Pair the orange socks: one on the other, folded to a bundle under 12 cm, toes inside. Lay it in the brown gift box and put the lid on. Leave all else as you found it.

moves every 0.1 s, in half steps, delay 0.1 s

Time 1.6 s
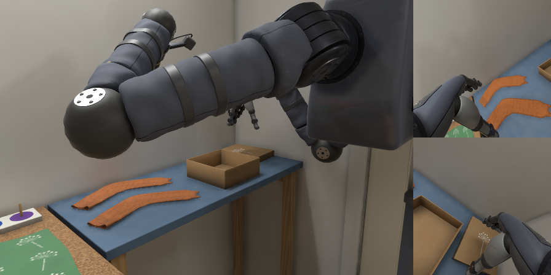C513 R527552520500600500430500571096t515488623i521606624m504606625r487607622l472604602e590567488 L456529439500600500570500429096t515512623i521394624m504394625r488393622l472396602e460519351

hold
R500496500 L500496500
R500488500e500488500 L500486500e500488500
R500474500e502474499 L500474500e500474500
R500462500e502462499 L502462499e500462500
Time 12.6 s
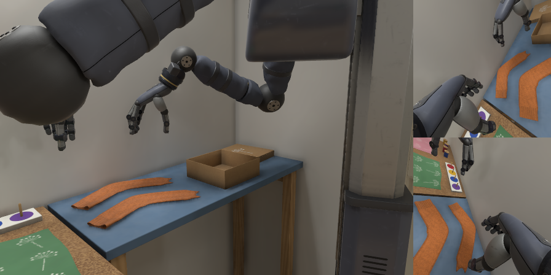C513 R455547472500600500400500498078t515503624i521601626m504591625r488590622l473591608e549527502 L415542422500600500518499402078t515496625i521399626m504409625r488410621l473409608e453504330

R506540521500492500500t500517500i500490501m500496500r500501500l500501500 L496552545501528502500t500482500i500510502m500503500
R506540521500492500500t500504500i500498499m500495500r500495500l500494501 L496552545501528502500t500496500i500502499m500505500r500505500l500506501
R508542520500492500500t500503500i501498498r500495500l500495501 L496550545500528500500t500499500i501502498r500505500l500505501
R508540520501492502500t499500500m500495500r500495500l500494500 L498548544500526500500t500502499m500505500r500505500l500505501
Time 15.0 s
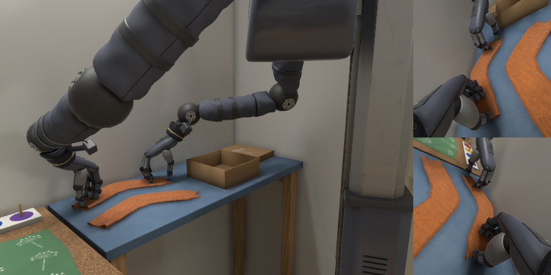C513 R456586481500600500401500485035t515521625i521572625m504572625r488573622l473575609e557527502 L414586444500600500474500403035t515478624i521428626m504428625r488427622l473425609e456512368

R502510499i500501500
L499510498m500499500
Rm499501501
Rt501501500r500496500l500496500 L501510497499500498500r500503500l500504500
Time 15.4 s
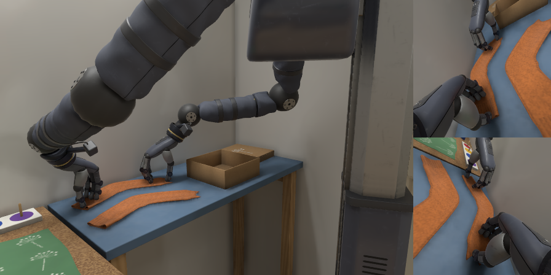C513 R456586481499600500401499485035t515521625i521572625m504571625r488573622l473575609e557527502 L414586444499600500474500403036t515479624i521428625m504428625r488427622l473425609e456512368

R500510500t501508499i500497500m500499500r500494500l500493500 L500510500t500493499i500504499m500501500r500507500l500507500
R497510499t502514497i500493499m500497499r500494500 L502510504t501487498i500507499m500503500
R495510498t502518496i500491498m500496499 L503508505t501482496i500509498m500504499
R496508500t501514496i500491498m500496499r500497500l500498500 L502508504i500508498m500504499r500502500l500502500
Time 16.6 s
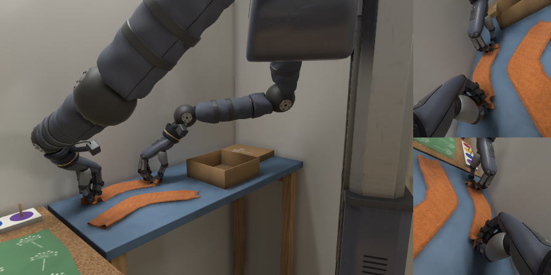C513 R453587480500600500401500485001t516542620i521558623m504560623r488560622l473561609e554528501 L416587447500600500474500403002t516458621i521443624m505440623r488441622l472439609e456511371

R495502498t500505499i500496500r500498500 L503502505m500502500r500502500l500502500
R495502498m500499500l500499500 L503502505t500494498i499504499r500502500l500502500
Rt500506498i500496499m500498500r500498500l500498500 Lt500493498i499505499m500502500r500503500l500503500
R498500501t500507497i500495498r500498500 L501498502m500502500
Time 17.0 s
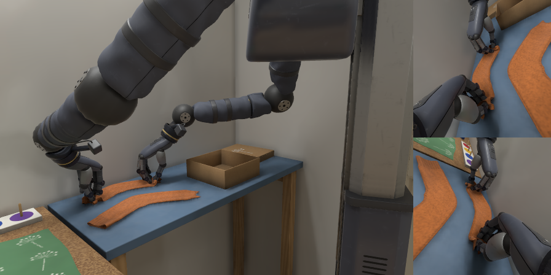C513 R452587480500600500401500485001t516542621i521558624m504559623r488558622l472560609e553528500 L416587448500600500474500403001t516458621i520443624m505442624r488443622l472441609e456511371

R497476504m500498500l500498500 L497476504t501492497i500506498
R494450505t500507498 L494452505t501492497i500507498m500503500r500502500l500502500
R497432504 L496432505t501492497e480484470
R503426496 L503426496e479484459
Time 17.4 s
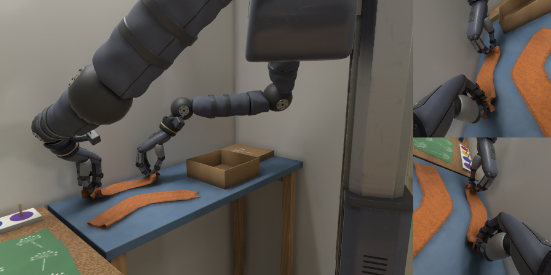C513 R451577481500600500401500485000t516543621i521558624m504558624r488556622l472558609e553526503 L415577449500600500474500403000t516457622i521443625m505444624r488446622l472444609e454510367

R511426487t501507498i499493499m500498500r500499500l500499500 L513426486500502500500t501491497i500508497m500502499r500501500l500501500
R523434475500502500500i499493498 L519434477m500502499
R534458458500506500500t501508497r500498500l500499500 L527458466500504500500
R543478449500508500500t501509496i500492497m500497499l500498500 L534478458499508498500t501491497r500501500l500501500
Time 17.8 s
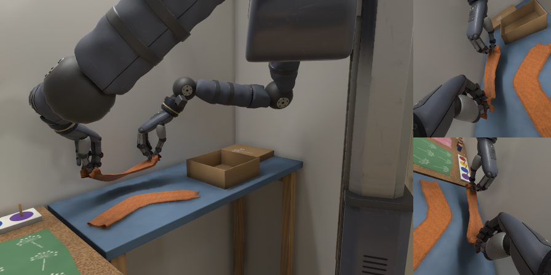C513 R456564475500600500401500487000t516543622i521558625m504557624r488555622l472557609e555526504 L419564444499600500472500404000t516457622i521443625m504444624r488447622l472445609e451508356

R541492449500506500500 L534492458499508498500m500503499
R534498458500506500500i500492498l500499500 L527498466500506500500i499509497
R519500475t501509497 L515500481502504499500t501491496
Rr500499500
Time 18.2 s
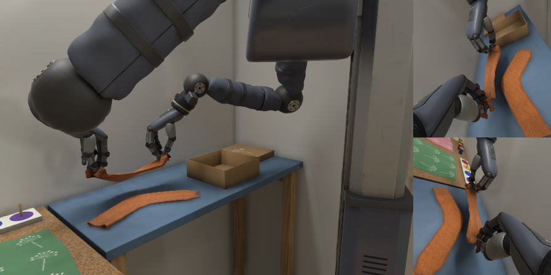C513 R463563466499600500400499491000t516543622i521557625m504556624r488554622l472555609e561528498 L425563437500600500468500405000t516457622i521443625m504444624r488448622l472446609e453509347

R500502500t501510496i499492497 Lt501490496r500501500
Rl500499500
Ri499491497r500499500
L502500499
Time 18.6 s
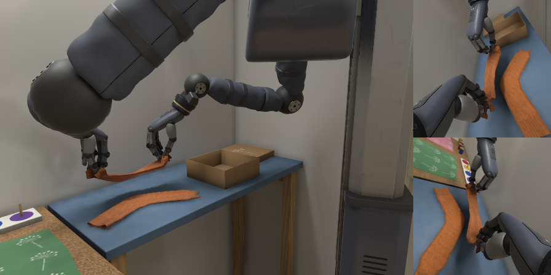C513 R463563466500600500400500491000t516543622i521557625m504556624r488553622l472555609e561529498 L425563437500600500467500405000t516457622i521443625m504444624r488448622l472446609e453509347

Ll500501500
hold
hold
R507514492 L506514490
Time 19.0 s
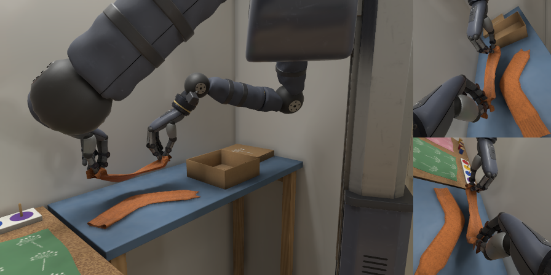C513 R463563466500600500400500491000t516542622i521557625m504556624r488552622l472554609e561529498 L425563437500600500467500405000t516457622i521443625m504444624r488448622l472447609e453510347

R519536477 L519536475
R532548461 L530548462
R537550454 L538550456
R534548456 L536548457
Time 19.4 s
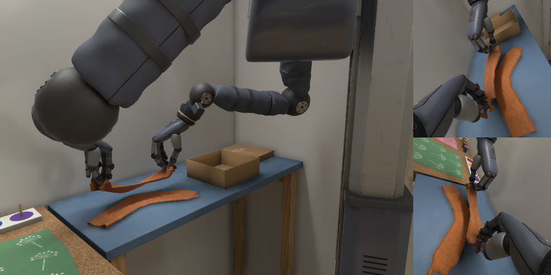C513 R469572459500600500400500491000t516542622i521557625m504556624r488552622l472554609e567530493 L431572430500600500467500405000t516457622i521443625m504444624r488448622l472447609e458513340

R528548463 L528548463
R524546472 L522546473
R519546479 L517546480
R512534489t501508497i500493497r500501500l500501500 L510534484t501492497i499508497m500502499r500499500l500499500
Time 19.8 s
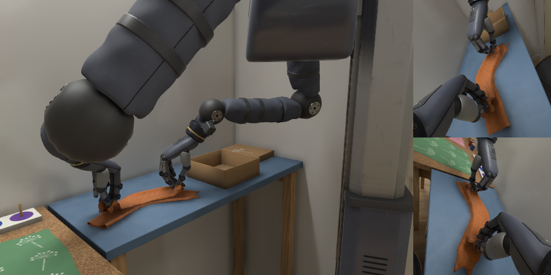C513 R474582452500600500400500491000t516542622i521557625m504556624r488552622l472554609e572531487 L436582423500600500467500405000t516457622i521443625m504444624r488448622l472447609e463516335

R512514496t500502500i500496499m500500501r500503500l500503500 L501514488t500499500i499504499m499500500r500496500l500496500
R510502502t499491502i500504500m500506501r500508500l500508500 L497502490t499510502i500496500m500494501r500492500l500493500
R510500502i500503500m500504501r500506500l500506500 L495498491i500497500m500496501r500492500
R510498502t500485502i500509501m500508501r500509500l500508500 L495498491t500515502i500491500m500492501r500491500l500491500
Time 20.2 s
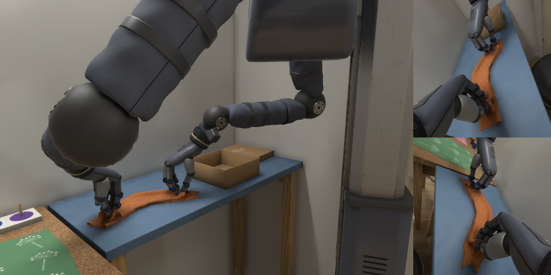C513 R476584452500600500400500491008t515537624i521559625m504560625r488559622l472561609e574531487 L436584421500600500468500405008t515463624i521441625m504440625r488442622l472441609e464516334

R510498502t500494501i500504501m500503501r500504500l500504500 L495500491t500506501i500496500m500497500r500496500l500496500
R508498503t500493500i500506500m500507500r500508500l500508500 L497498490t500507500i500494500m500493500r500493500l500492500
R508498503t500499500i500501500m500502500r500502500l500503500 L497496490t500501500i500499500m500498500r500498500l500497500
R510492502t500494500i500506500m500506500r500507500l500507500 L496492493t500506500i500494500m500494500r500493500l501492500
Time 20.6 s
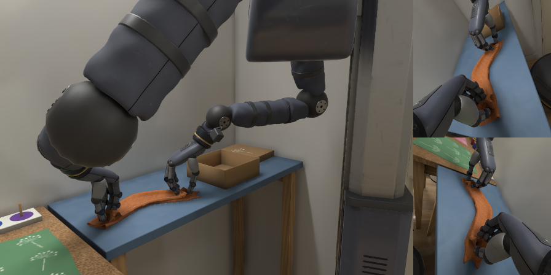C513 R478584452499600500400499491023t515528624i521566626m504566625r488566622l472568609e576530487 L435584419500600500467500405023t515472624i521434625m504434625r488434622l472433609e464516332

R510486502t500499500i500502500m500501500r500501500l500501500 L496486493t500501500i500498500m500499500r500498500l501498500
R510482502t500494500i500506500m500506500r500506500l500506500 L495480491t500506500i500494500m500494500r500493500l500493500
R508480503t500499500i500501500m500501500r500501500l500501500 L497478490t500501500i500499500m500498500r500499500l500499500
R508482503t500493500i500506500m500506500r500507500l500507500 L494476485t500507500i500494500m500493500r500494500l500494500
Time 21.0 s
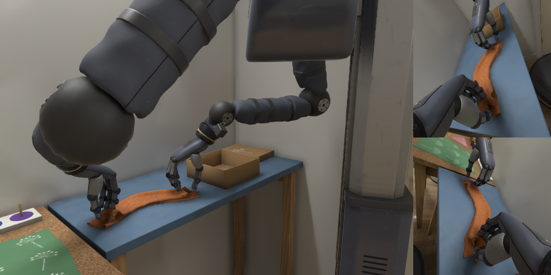C513 R480580453499600500400499491032t515524624i521571626m504570626r488571622l472573609e578529488 L434580417500600500467500405032t515476624i521429625m504430625r488429622l472427610e463514330

R508488503499500503500t500499500i500501500m500501500r500502500l500501500 L488474477502500499500t500501500i500499500m500499500r500499500l500500499
R505492502500500504500t500493500i500507500m500507500r500507500l500507500 L484472468505500497500t500507500i500494500m500494500r500493500l500493500
R505496502501500506500t500499500i500501500m500502500r500501500l500501500 L482470460507500496500t500501500i500499500m500499500r500499500l500499500
R504498500499500507500t500493500i500507500m500507500r500506500l500507500 L482468455507500496500t500507500i500493500m500493500r500493500l500493500e499476462
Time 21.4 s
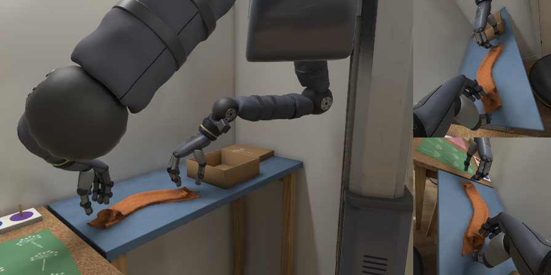C513 R481578453496600500400496491041t515519625i521576626m504576626r488576622l472578609e581528489 L431574410501600504468504405041t515481624i521425625m504425625r488424622l472422609e463511324

R507498501499500507500t500499500i500501500m500501500r500501500l500501500 L482468455508500498500t500501500i500499500m500499500r500499500l500498500
R505498502499500507500t500493500i500506500m500506500r500506500l501506500 L481468458506500499500t500507500i500493500m500494500r500493500l500494500
R505500502499500507500 L481472458505500497500l500495500
R504500503498500505500r500504500l500504500 L484478470505500497500i500496500m500496500r500496500
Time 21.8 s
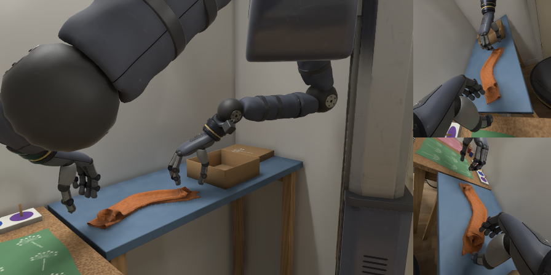C513 R482578453491600499401491491052t515513625i521581626m504581626r488581622l473584610e584526489 L426567401503600509468509406053t515487624i521419625m504419625r488418622l472416609e464506316

R501500502499500503500 Ll500499500
hold
hold
R500504500
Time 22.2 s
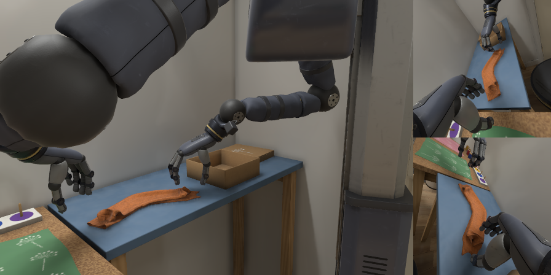C513 R482578454490599499401490491055t515512625i521582626m504582626r488582622l472585610e585526489 L426566399504599510468511406056t515488624i521418625m504418625r488417622l472415609e464506315

R496522497
R494538496
R495540498
R497530499t500501500m500499500r500498500l500497500 L500500500
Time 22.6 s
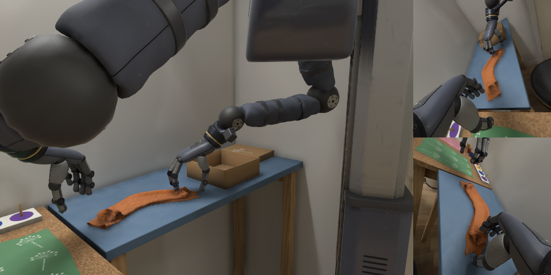C513 R481585453490599499401490491055t515512625i521582626m504582626r488582622l472585610e584527487 L426566399504599510468511406056t515488624i521418625m504418625r488417622l472415609e464506315

R497516499t501506500i500497500m500498500r500494500l500493500
R498508501501500502500t501512499i500495499m501497499
R498508501t502518498i500492499m501496499
R496508500t501516498r500498500l500498500
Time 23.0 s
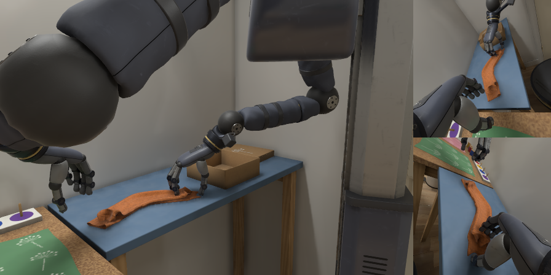C513 R481586453489599499401489491045t515518624i521577625m504579625r488577622l472578610e583528487 L426566399504599510468511406056t515488624i521418625m504418625r488417622l472415609e464506315

R494506501499500503500t501515498i500493500m500495500r500496500l500497500
R496504500t501512498i500493499m500494499r500494500l500495500
R497502499500500504500t501510498i500493499m500493499r500494500l500495500
R497502499t500508499i500493499m500494500r500494500l500494500
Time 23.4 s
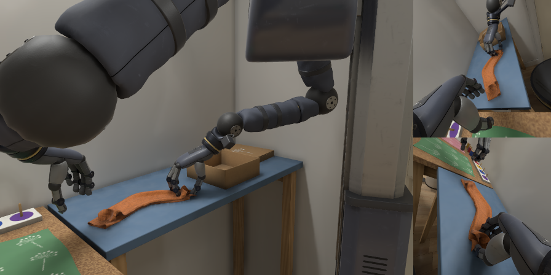C513 R480586453488599499401487491021t516534621i521569624m504572624r488571622l472573610e583528486 L426566399504599510468511406056t515488624i521418625m504418625r488417622l472415609e464506315

Rt500505499i500494499m500495500
R497500499t500505499i500495499m500495500r500496500l500495500
R497500499501500502500t500504499i500495499m500495499r500496500l500496500
R496500500499500503500m500496500r500496500l500496500
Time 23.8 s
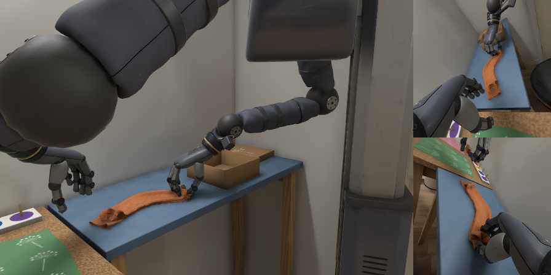C513 R479586453486599499401486491009t516540620i521563623m504566624r488566622l472567610e583528486 L426566399504599510468511406056t515488624i521418625m504418625r488417622l472415609e464506315

Rt500503500i500496500m500497500r500497500l501497500
R497500499t500503499m500498500r500497500l501497500
R496502500501500502500t500504499i499496500m500497500r500497500l500497500
R496502500t500505499m500497500r500497500
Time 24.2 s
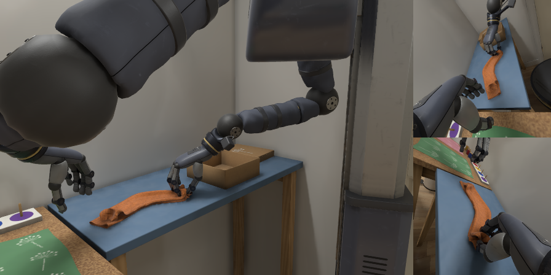C513 R478587453485599499402485491004t516542620i521560624m504563624r488562622l473564610e583528485 L426566399504599510468511406056t515488624i521418625m504418625r488417622l472415609e464506315

R497500499499500503500i500496499l500498500
R497500499t500505499i500496499m500497500r500498500l500498500
R497502499t501506499i500495499r500498500l500498500
R496502500t500506498m500497500r500498500l500498500
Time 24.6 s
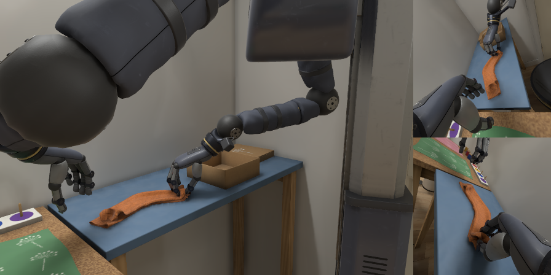C513 R478586452484599498402484491002t516542621i521559624m504560624r488559622l472561610e583528485 L426566399504599510468511406056t515488624i521418625m504418625r488417622l472415609e464506315

R496500500501500502500t500507497i500494498m500497499r500498500l500498500
R495498498i500493498m500497499r500498500l500498500
R487478497500500496500
R478456496500500487500
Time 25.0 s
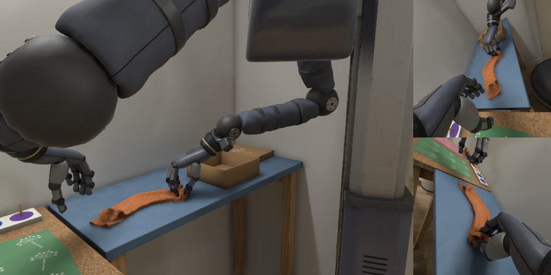C513 R476585452484599499402484491001t516542621i521559624m504559624r488557622l472559610e581529485 L426566399504599510468511406056t515488624i521418625m504418625r488417622l472415609e464506315

R470448495502500481500e441512517
R470454493502500481500l500499500
R480472497501500488500t501508498
hold
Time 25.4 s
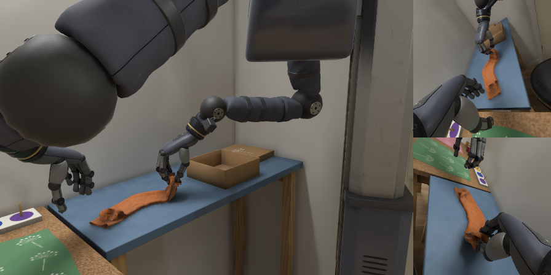C513 R471576451496600499400496491001t516542621i521559624m504559624r488556622l472558610e570531487 L425566399504599510468511406056t515488624i521418625m504418625r488417622l472415609e464506315

Rr500499500
Rt500509497i499492498m500497500l500499500
hold
Rr500499500
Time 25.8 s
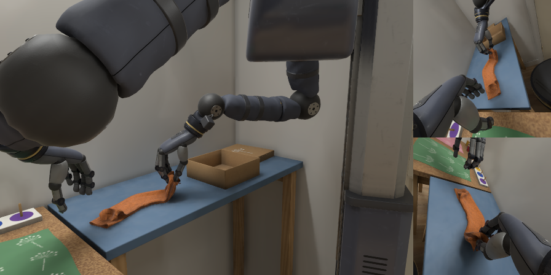C513 R471575451496600499400496491001t516543622i521559625m504558625r488556622l472557610e570531487 L426566399504599510468511406056t515488624i521418625m504418625r488417622l472415609e464506315

Rt501510496i500491497m500496499r500498500l500499500
R488496499502496495500
R462486497502490483500l500499500
R439480491504486473500
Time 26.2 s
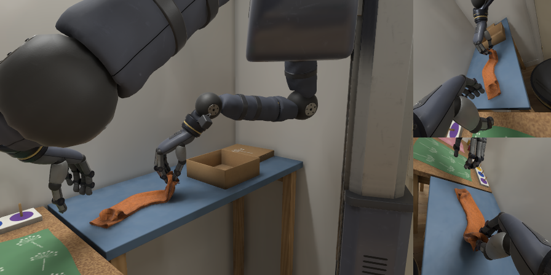C513 R468574451502600500401502488001t516542622i521559625m504557625r488554622l472556610e563532488 L426565399504599510468511406056t515488624i521418625m504418625r488417622l472415609e464506315

R429482485506484468500
R429488476506482468500
R434500464507480470500e370484484
R443512459507480474500e381474487
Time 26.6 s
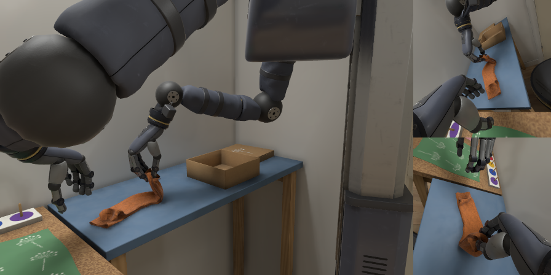C513 R453572446525596507407526475001t517542622i521558625m504557625r488554622l472556610e534532485 L425566399504599510468511406056t515488624i521418625m504418625r488417622l472415609e464506315

R455522465507482478500t500511496e408476478
R464528469505484484500i499491497
R473534473504486487500r500499500l500499500
R481528481504490491500t500510496i500492497r499500500l501500500
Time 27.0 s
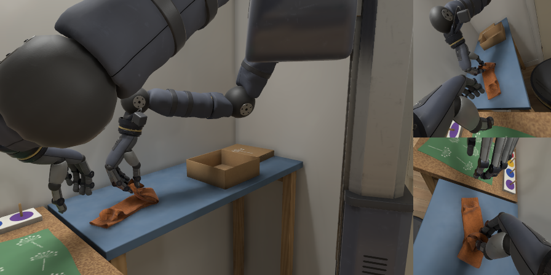C513 R445578440538591515415541466000t517542623i521558625m504557625r488553622l472555610e517527479 L426566399504599510468511406056t515488624i521418625m504418625r488417622l472415609e464506315

R490514489t499502499i500496499m500501500r500504500l500504500
R495502496t499491501i500504500m500506500r500508500l500508500
R497498499t498487501i500507500m500508500r501508499l499510500
R497498499t499487501i500507500m500507500r500509500l500507500
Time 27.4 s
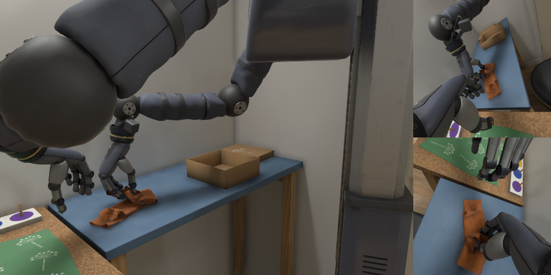C513 R444580438539591517417542465011t515535623i521561625m504562625r488560621l472562610e515526477 L426566399504599510468511406056t515488624i521418625m504418625r488417622l472415609e464506315

R497498499t499490501i500507501m500506501r500508500l500508500
R496498497t500493501i500506501m500506501r500508500l501507500
R496496497i500505500r500506500l500506500
R499494498t500495500i500505500m500506500r500506500l500506500
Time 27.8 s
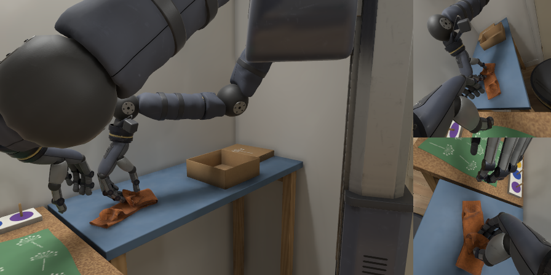C513 R443579438539591517417542465029t515525625i521569626m504569626r488569621l472571610e514526477 L426566399504599510468511406056t515488624i521418625m504418625r488417622l472415609e464506315

R499494498498500501500
R500486500497502504500t500495500i500504500m500505500r500505500l500505500
R501470502497506508500i500503500m500503500
R508454507496512513500t500495500i500504500m500503500r500504500l500504500 L502500504
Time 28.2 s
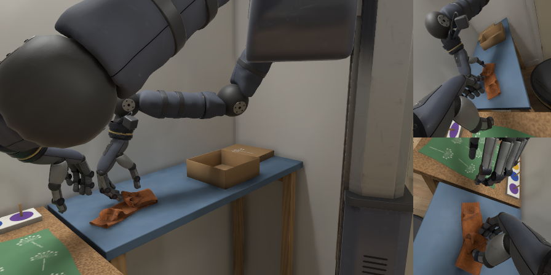C513 R443576438536592515415539466040t515520624i521574626m504575626r488575621l472577610e515526478 L426566399504599510468511406056t515488624i521418625m504418625r488417622l472415609e464506315

R521446514495520516500m500502500 L505502509
R539450527497532520500m500502500 L507504519
R559458540498544521500e580518542 L510506529
R572470548498552519500 L513508534
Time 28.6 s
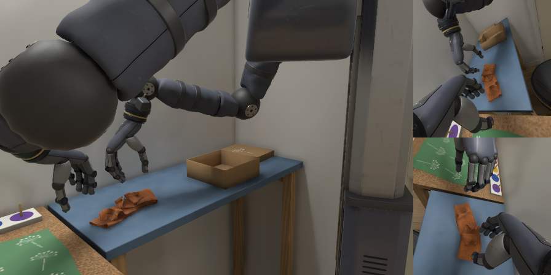C513 R450565442524597505404524486045t514516624i521577626m504577626r488578621l472580610e528530484 L427567403504599510468511406056t515488624i521418625m504418625r488417622l472415609e464507317

R576476551499554516500 L515510537
R577480548501556515500 L514512536
R577484546503556514500 L511514530
R576490542504558512500 L510518524
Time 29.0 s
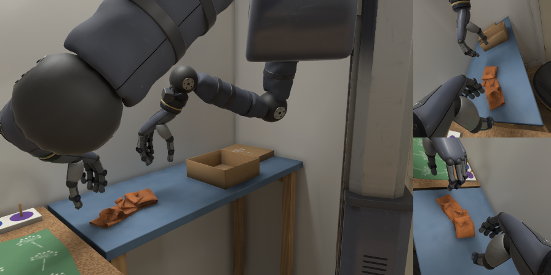C513 R466560453512599497404512527046t514516624i521577626m504577626r488578621l472580610e551533487 L430569411504599510468511406056t515488624i521418625m504418625r488417622l472415609e463510322

R574492539505558509500 L512522523
R575496536506558508500 L510524520
R574498534507558505500e568498474 L507524519
R570498531506556504500 L506524515
